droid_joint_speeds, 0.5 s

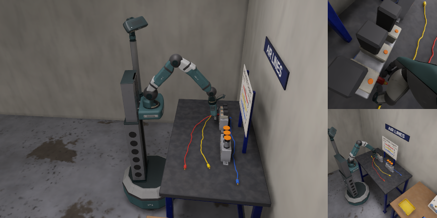R joints 8 31 108 34 103, 579 -44 45, 32 55 -77, -21 -76 -62, 16, tips 17 24 108, 17 66 109, 7 44 65. Torso joints 620. Base. Camera 243 -1751 1190, -4 85 -53, 100 2 -5

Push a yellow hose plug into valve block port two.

[0.02, -0.07, 0.05, 0.02, 0.00, 0.81, 0.001, 0.010, -0.001, 0.001, -0.004, 0.001, 0.000, 0.000, 0.009, 0.000, 0.000, 0.000, 0.000]
